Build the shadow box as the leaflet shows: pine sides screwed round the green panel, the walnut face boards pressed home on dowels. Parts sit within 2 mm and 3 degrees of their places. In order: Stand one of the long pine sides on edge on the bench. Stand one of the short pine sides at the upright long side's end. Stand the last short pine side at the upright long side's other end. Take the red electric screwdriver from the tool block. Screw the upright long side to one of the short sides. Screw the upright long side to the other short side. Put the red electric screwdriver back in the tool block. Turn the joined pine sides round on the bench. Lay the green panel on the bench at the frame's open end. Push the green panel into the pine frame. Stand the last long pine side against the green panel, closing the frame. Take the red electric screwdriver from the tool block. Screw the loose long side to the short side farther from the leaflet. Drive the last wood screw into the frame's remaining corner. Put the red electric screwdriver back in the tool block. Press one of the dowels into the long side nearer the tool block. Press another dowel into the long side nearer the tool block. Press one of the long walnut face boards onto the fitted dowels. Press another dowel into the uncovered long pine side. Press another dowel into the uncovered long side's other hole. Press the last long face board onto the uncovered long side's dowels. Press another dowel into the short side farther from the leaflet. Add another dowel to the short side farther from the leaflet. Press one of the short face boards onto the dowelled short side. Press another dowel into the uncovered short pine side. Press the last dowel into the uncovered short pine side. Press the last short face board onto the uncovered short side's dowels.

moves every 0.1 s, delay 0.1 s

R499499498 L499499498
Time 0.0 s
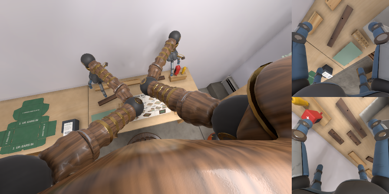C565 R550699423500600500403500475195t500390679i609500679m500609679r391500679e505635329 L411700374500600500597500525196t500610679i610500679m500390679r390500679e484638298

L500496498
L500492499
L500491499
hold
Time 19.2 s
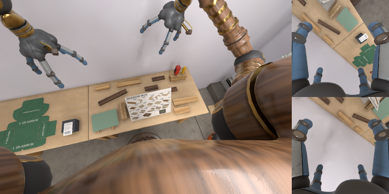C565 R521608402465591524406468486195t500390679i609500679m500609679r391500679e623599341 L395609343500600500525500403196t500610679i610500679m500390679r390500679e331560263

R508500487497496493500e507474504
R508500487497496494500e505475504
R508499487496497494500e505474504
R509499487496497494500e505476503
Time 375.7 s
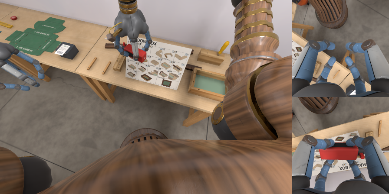C565 R486598357501600500480501598056t500462677i537499678m500539677r462501677e586544369 L375602318528594481445500417050t500535679i535500679m500466678r466500678e327548230

Rt496530484 B499494459
Rt496530484 B499494453
Rt496530484 B499493447
Rt496530484 B500492441
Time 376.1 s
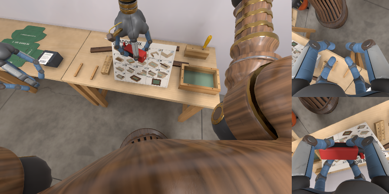C565 R486598356501600499480501598056t500462677i537499678m500539677r462501677e588544368 L375602318528594481444500417050t500535679i535500679m500466678r466500678e327548231

Rt496530484 B499491436
Rt496530484 B499491431
Rt496530484 B499490427
Rt496530484 B499490424
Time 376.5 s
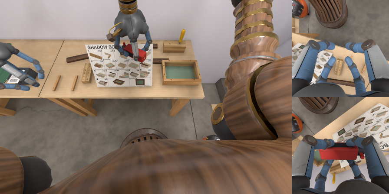C565 R486598356501600499480501598056t500462677i537499678m500539677r462501677e584544370 L375602318528594481444500417050t500535679i535500679m500466678r466500678e327548226

Rt496530484 B499490421
Rt496530484r546478469 B499490419
Rt496530484 B499489418
Rt496530484 B499489418
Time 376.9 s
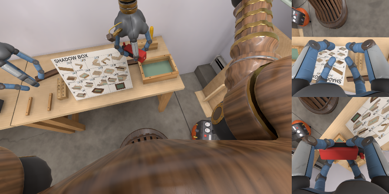C565 R486598356501600499480501598056t500462677i537499678m500539677r462501677e588543368 L375602318528594481444500417050t500535679i535500679m500466678r466500678e327548231

Rt496530484 B499489419
Rt496530484 B498489420
Rt496530484 B498489421
Rt496530484 B499490423
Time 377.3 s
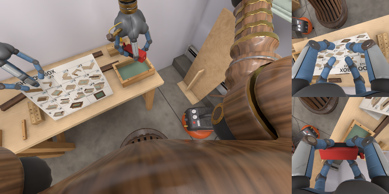C565 R486598356501600499480501598056t500462677i537499678m500539677r462501677e583544370 L375602318528594480444499417050t500535679i535500679m500466678r466500678e327548225

Rt496530484 B499491427
Rt496530484 B499491431
Rt496530484 B499491436
Rt496530484 B500492440
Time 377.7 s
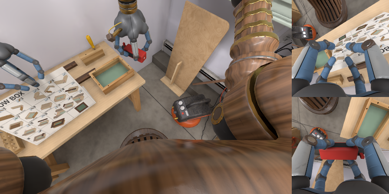C565 R486598356501600499480501598056t500462677i537499678m500539677r462501677e588544367 L375602318528594480444499417050t500535679i535500679m500466678r466500678e327548231

Rt496530484 B500493446
Rt496530484 B500494452
Rt496530484 B499494459
Rt496530484 B499495465
